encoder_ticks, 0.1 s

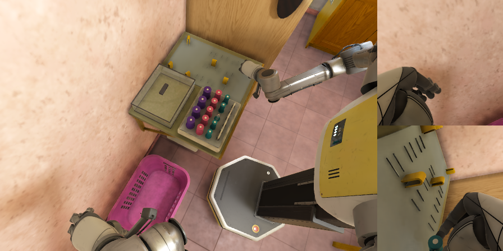R joints -19 46 -35 112 -30 -80 57, 340 -493 71, -15 -62 -77, 96 -29 5, 8, tips 16 32 134, 17 66 135, 7 47 72, -11 44 63. L joints 24 49 -11 129 41 -98 41, 579 344 380, 0 0 -100, -100 0 0, 104, tips 9 10 133, 25 -112 135, 6 -113 135, -11 -113 131. Torso joints 910. Base. Camera 426 245 950, 10 -36 -93, -93 -35 3
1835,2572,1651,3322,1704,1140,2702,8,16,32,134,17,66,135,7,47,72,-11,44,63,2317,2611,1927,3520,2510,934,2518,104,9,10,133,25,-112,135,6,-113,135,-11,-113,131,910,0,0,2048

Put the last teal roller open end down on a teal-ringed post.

1821,2562,1683,3411,1739,1124,2724,0,17,44,130,19,55,132,7,47,69,-11,45,62,2319,2612,1928,3520,2512,932,2519,104,9,10,133,25,-112,135,6,-113,135,-11,-113,131,908,0,0,2048
